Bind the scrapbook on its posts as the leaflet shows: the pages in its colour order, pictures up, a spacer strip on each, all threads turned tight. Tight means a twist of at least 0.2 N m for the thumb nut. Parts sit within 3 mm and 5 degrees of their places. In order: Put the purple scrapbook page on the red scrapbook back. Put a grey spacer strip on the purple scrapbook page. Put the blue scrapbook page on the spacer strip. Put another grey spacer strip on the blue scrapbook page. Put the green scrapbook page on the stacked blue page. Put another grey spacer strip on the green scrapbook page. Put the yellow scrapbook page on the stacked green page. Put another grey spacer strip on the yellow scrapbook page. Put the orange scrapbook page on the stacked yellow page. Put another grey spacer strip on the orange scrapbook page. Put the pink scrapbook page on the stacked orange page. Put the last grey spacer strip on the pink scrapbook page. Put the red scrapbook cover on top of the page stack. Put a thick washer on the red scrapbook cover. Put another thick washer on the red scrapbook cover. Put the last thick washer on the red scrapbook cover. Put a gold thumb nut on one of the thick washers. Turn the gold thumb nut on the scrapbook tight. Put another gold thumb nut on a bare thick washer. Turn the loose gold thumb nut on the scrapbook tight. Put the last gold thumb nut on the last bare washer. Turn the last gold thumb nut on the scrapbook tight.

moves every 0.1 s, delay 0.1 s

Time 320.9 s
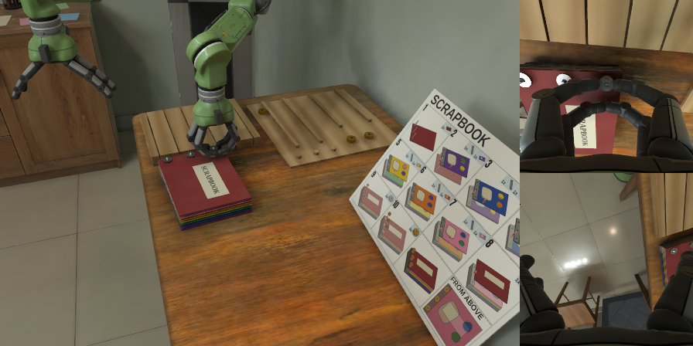C537 R387620475500600500600500505126t518400627i518603629m482601629r482397628e398570551 L470658474500600500592500539016t518515631i518484631m482494631r482506631e491583549

hold
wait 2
Lt500498499i500503499m500502499r500498499
Lt500499500i500501500m500501500r500499500
Lt500501500i500499500m500499500r500501500
Lt500502500i500498500m500498500r500502500
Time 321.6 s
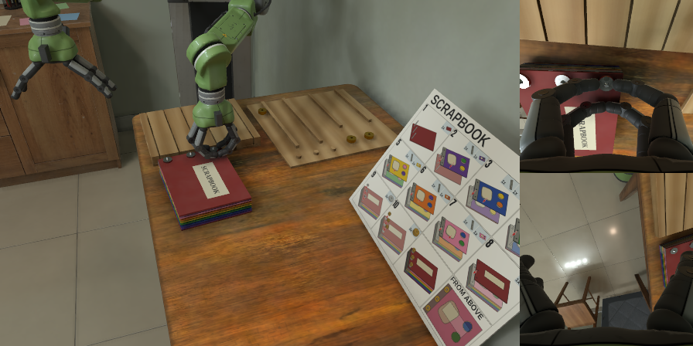C537 R387620475500600500600500505126t518400627i518603629m482601629r482397628e398570551 L470658475500600500592500539016t518515631i518484631m482493631r482506631e491583549

Lt500503500i500497500m500498500r500502500
Lt500506499i500493499m500489499r500510499
Lt500506499i500493499m500487499r500514499
Lt500503499i500496499r500512499
Li500499500m500494500r500507500
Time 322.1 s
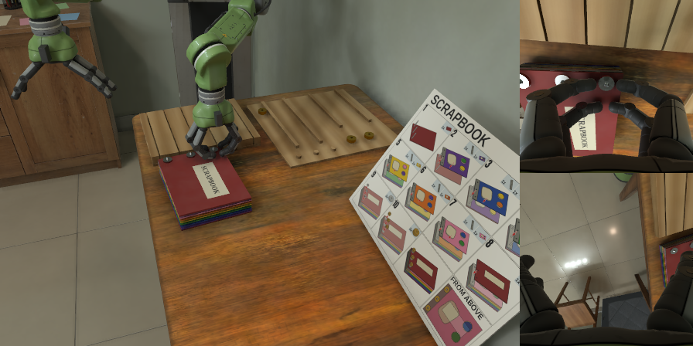C537 R387620475500600500600500505126t518400627i518603629m482601629r482397628e398570551 L470658475500600500592500539027t518521631i518478631m482485630r482514631e491583549

Lt500499500i500502500
R496499501 L501496501
R488499502 L501489501i500502500
R482499502 L500482501
R479499502 L500478501
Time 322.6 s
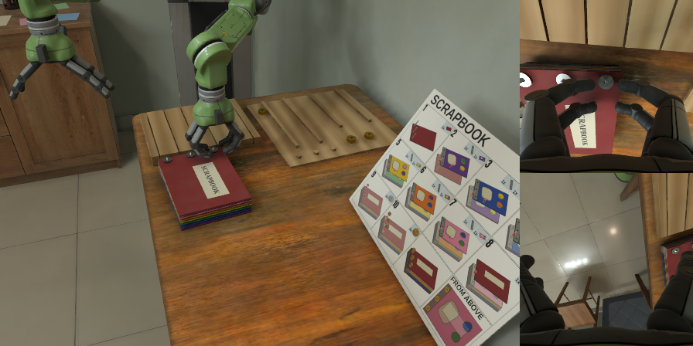C537 R385620475500600500600500504126t518400627i518603629m482601629r482397628e397570551 L470657475500600500592500539027t518521630i518478630m482479630r482521631e491582549

R479499502 L500479501
R481499502 L500483501
R487499502 L500489500
hold
hold
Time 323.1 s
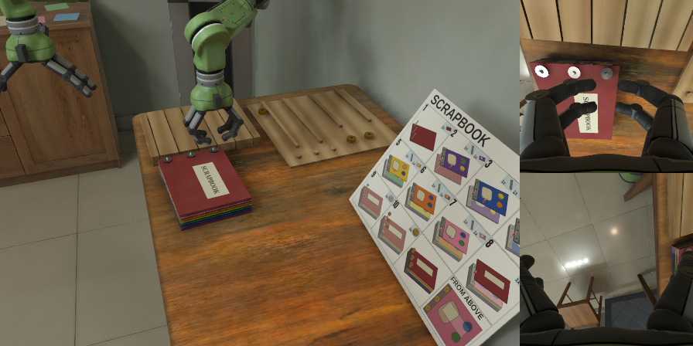C537 R375620476500600500600500505126t518400627i518603629m482601629r482397628e393570550 L470648475500600499592500539027t518521630i518479630m482479630r482521631e491580550

R501499501 L501499501
hold
Lt500502502i500498502m500498502r500502502
Lt500513511i500487511m500487511r500513511
Lt500532517i500468517m500468517r500532517
